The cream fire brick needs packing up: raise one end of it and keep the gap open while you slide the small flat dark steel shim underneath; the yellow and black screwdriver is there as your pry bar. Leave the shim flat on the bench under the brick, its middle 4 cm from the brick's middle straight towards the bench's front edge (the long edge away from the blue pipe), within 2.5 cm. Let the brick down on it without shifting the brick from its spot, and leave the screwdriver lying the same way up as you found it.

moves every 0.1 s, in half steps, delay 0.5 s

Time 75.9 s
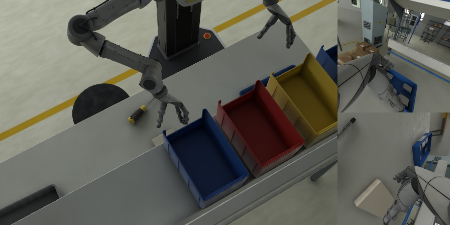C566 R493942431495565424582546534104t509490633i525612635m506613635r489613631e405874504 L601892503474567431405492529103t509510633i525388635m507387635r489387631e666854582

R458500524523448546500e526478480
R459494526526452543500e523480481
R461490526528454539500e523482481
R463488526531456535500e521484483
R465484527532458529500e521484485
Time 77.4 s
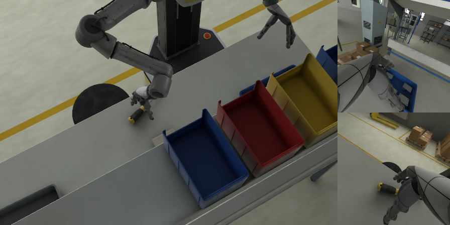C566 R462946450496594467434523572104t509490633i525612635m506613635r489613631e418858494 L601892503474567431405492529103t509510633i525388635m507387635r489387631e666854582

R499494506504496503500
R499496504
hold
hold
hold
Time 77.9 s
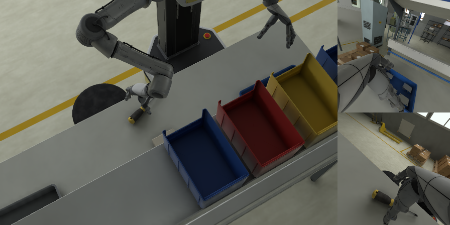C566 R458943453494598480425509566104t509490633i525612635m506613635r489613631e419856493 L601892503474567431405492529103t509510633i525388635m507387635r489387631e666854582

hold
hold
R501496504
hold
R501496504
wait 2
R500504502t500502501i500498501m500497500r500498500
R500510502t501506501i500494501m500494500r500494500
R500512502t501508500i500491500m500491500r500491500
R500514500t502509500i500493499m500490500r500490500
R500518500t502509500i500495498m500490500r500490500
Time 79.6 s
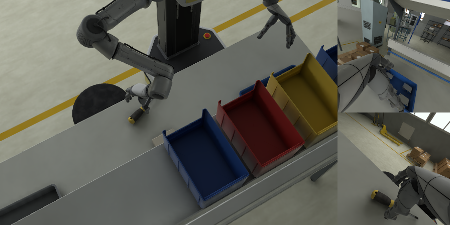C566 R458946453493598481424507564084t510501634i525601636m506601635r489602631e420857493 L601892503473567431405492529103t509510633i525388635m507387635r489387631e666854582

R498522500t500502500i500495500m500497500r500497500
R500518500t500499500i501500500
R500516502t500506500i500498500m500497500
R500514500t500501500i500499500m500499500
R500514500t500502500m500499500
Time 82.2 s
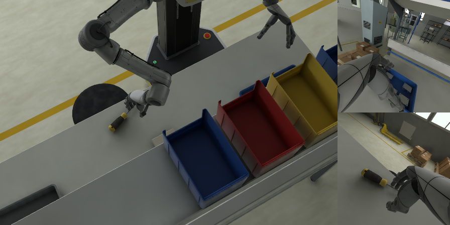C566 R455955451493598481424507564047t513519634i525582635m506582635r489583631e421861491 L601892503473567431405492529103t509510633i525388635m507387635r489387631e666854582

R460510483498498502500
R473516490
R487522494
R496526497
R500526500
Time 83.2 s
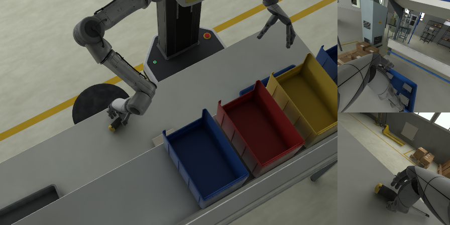C566 R436959442493598481423507563047t513519634i525582635m506582635r489583631e416862494 L601892503473567431405492529103t509510633i525388635m507387635r489387631e666854582

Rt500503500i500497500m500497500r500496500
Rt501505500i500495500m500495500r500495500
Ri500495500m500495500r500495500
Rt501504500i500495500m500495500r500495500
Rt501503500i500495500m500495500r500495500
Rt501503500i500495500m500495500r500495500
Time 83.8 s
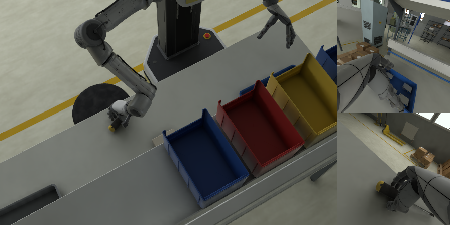C566 R436963442493598481423507563047t513519634i525582635m506582635r489583631e417863493 L601892503473567431405492529103t509510633i525388635m507387635r489387631e666854582

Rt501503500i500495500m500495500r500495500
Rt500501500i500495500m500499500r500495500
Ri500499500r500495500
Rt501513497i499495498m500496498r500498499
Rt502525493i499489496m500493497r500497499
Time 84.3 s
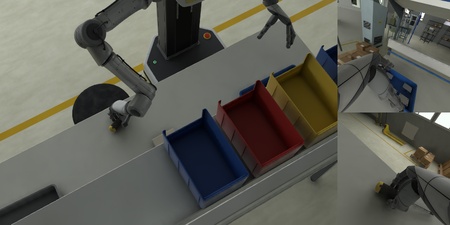C566 R436963442493598481423507563033t514525634i525575635m506575635r489575631e417863493 L601892503473567431405492529103t509510633i525388635m507387635r489387631e666854582

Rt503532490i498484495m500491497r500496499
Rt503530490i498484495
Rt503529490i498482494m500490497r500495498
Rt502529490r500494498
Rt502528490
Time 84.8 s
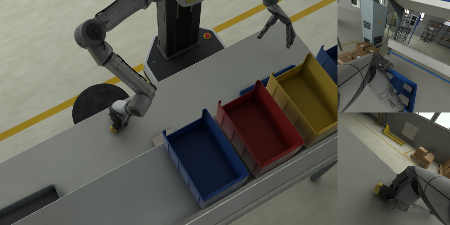C566 R436963442493598481423507563029t515526634i525571635m506572635r489570632e417863493 L601892503473567431405492529103t509510633i525388635m507387635r489387631e666854582

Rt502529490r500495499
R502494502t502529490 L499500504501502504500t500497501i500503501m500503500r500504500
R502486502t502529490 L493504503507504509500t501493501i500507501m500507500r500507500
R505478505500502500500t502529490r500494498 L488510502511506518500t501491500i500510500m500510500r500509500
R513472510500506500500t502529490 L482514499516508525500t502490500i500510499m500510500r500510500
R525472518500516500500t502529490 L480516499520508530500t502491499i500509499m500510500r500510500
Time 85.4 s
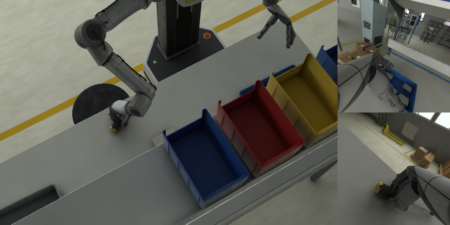C566 R436963442493598481423507563026t515529634i525571635m507571635r489570631e417863493 L601892503473567431405492529103t509510633i525388635m507387635r489387631e666854582

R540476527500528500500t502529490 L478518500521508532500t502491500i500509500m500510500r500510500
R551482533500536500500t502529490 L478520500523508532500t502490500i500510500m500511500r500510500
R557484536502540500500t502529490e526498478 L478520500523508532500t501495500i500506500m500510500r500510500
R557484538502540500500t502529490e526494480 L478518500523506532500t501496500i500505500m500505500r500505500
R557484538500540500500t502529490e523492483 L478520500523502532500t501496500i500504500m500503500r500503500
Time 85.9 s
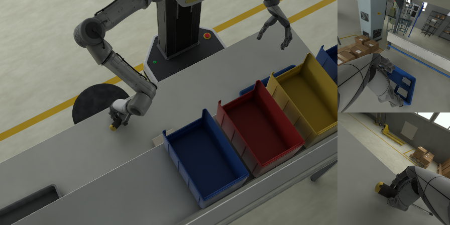C566 R437959442493598481424507564026t515529634i525571635m507571635r489570632e416862494 L598895503463569437407479531085t510500634i525399635m506398635r489397631e667857583

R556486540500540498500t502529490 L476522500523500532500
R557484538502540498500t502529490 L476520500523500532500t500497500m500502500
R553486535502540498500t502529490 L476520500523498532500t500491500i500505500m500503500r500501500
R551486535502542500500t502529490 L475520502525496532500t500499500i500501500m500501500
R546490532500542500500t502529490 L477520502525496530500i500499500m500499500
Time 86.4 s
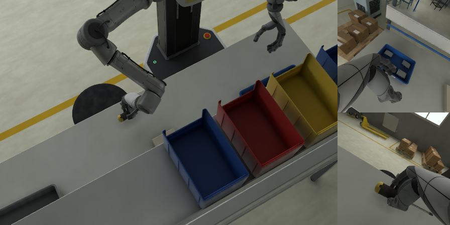C566 R449955450487598484446507584026t515529634i525571635m507571635r489570632e420861491 L592900503441566454419448529059t512488634i525412635m506413635r489413631e669864583

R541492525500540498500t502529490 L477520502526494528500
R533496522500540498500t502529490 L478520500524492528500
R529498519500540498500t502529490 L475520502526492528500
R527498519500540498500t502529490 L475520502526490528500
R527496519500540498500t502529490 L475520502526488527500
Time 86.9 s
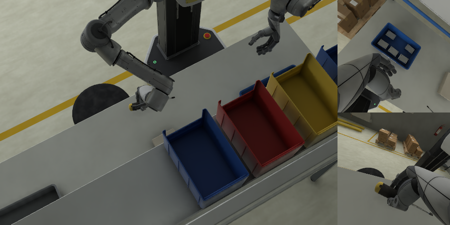C566 R463952459482598489479507597026t515529634i525571635m507571635r489570632e423860489 L584905502424556466437423513047t514480634i525417635m506416635r489414631e668874579

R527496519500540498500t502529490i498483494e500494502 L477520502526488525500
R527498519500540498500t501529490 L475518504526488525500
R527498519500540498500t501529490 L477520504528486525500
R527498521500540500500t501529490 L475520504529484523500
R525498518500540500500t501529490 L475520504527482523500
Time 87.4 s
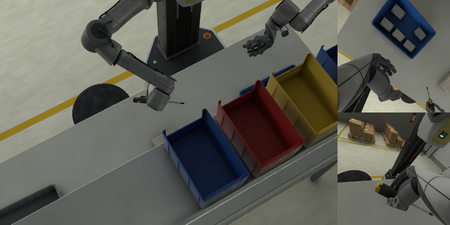C566 R471951464479598495514507599026t515529634i525571635m507571635r489570632e423860489 L578910502414543472459410489052t513483634i525415635m506415635r489414631e666884575

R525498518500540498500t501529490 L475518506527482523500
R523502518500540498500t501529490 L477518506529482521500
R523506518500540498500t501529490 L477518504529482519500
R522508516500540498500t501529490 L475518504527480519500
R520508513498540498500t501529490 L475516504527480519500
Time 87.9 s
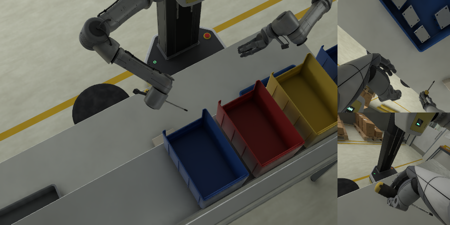C566 R478951468479598503547507588026t515529634i524571635m507571635r489570632e422858491 L571915502410531470481409462052t513483634i525415635m506415635r489414631e663894572

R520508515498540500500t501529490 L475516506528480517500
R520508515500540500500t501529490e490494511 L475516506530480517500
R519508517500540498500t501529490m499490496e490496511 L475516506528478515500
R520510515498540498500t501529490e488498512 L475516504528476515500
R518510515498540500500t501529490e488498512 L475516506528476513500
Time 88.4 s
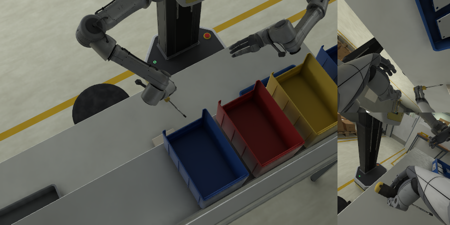C566 R485953472482598511575507566026t515529634i524571635m507571635r489570632e418858494 L564920502411524462505421439052t513483634i525415635m506415635r489414631e661904572

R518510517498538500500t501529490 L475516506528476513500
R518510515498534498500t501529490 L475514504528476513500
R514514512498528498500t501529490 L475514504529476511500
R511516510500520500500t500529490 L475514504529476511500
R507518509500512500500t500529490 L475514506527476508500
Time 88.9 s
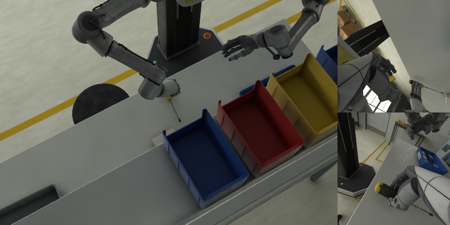C566 R490956476487598516593507535026t515529634i524571635m506571635r489570632e414857497 L558924502416523451529441424052t513483634i525415635m506415635r489414631e658911572

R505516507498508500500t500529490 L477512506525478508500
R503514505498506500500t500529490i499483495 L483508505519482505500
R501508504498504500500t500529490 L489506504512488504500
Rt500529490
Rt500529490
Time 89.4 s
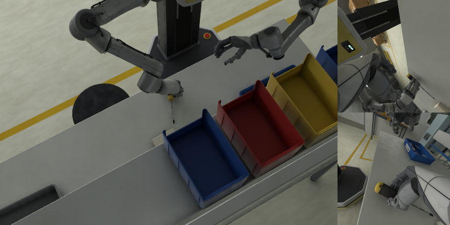C566 R494959479491598519599507508026t515529634i524571635m506571635r489569632e412857500 L551929502426530440551466421052t513483634i525415635m506415635r489414631e657916573

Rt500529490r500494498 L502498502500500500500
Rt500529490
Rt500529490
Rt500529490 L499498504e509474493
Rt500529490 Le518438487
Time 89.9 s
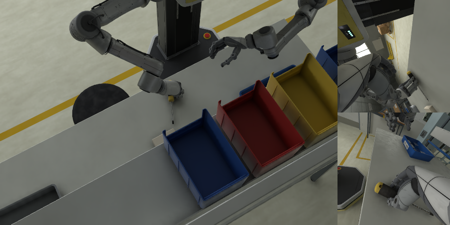C566 R495963479492598519600507503026t515529634i525571635m506571635r489570632e412858499 L548931503433536435562480424052t513483634i525415635m506415635r489414631e656917573

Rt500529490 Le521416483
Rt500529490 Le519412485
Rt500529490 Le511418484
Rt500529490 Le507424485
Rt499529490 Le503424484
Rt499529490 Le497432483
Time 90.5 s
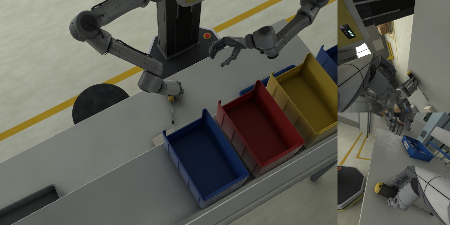C566 R495963479492598519600507503026t515529634i525571635m506571635r489569632e412859499 L547931503433536435562480424052t513483634i525415635m506415635r489414631e658911572

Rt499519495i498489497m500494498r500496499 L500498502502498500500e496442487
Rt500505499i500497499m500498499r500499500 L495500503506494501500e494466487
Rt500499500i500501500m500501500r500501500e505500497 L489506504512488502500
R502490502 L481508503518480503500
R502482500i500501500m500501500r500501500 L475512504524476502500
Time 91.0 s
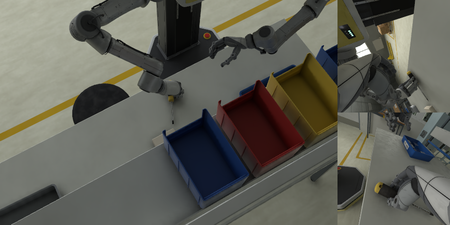C566 R495963479492598519600507503026t515529634i525571635m506571635r489569632e412859499 L547931503433536435562480424052t513483634i525415635m506415635r489414631e661890568

R500472500t500500499i500501500m500501500r500501500 L475514506528472503500
R501462496t500497500i500504500m500504500r500504500 L471510505528472504500
R500454488t499494500i500507500m500507500r500510500 L467510501526472504500
R498446475t499492500i500509500m500509500r500511500 L460512498526472502500
R494440461t498491500i500510500m500510500r500511500 L451512492524472500500
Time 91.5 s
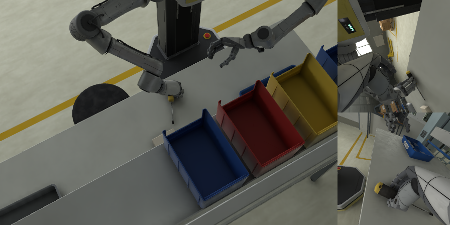C566 R495962479493598519600507503030t515526634i525572636m506573635r489571632e413858499 L545933502438541433569487428052t513483634i525415635m506415635r489414631e660882565

R493442446496496497500t498490500i500510500m500511500r500511499 L441512488525470498500
R489458429490490496500t498490500i500511500m500511500r500511499 L437512486525470498500
R489474415485484493500t498489500i500511500m500511500r500511500 L435512485525470498500
R489486407481480493500t498489500i500510500m500510500r500511500 L434514481523470498500
R487492403479478493500t498490500i500509500m500509500r500510500 L431518477523470498500
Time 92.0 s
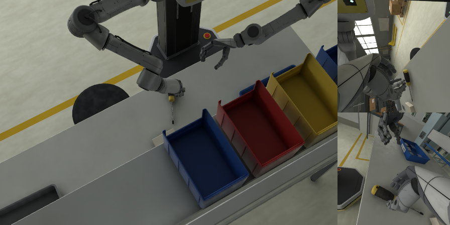C566 R494953476492598519600507503043t514521634i525580636m506580635r489580632e410855503 L538937502454556432584505447052t513483634i525415635m506415635r489414631e655882559

R485494402479478493500e534508463 L422522467521470497500
R486494400477478492500 L417526460519470497500
R486492400477478492500 L418528458515474496500
R485494402479478493500 L427528464511480498500
R487492403479478491500 L438526470506488501500
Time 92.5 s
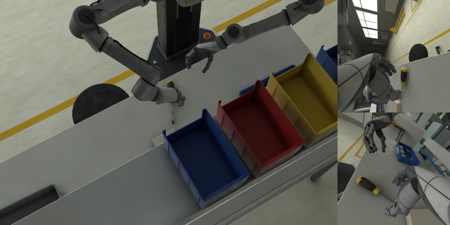C566 R492943456496600509599503513077t511504634i525598636m506598636r489598631e413855500 L523942498473572436595512473052t513483634i525415635m506415635r489414631e639880544

R488494411479480493500 L453522476
R491496430483484495500 L466516482
R494496452487488496500 L478510488
R498494477 L487504496
L496500501498500500500
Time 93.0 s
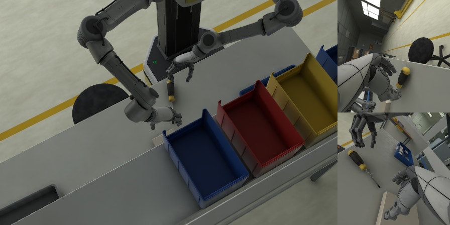C566 R488942429504599490595500532089t510498634i525603636m506603636r489604631e421858491 L504950488490583445599511498052t513483634i525415635m506415635r489414631e615882531

R501496504
hold
hold
hold
hold
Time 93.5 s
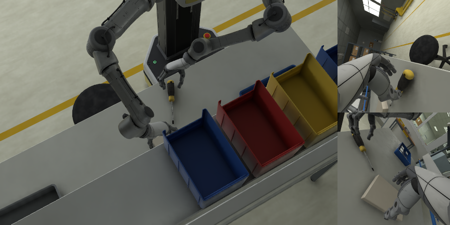C566 R485942412512597479589499545089t510498634i525603636m506603636r489604631e428864484 L495955483490583446599512500052t513483634i525415635m506415635r489414631e606887529

L501496504
hold
hold
hold
Ri500501500
Rt499494499i500510496m500505498r500501500
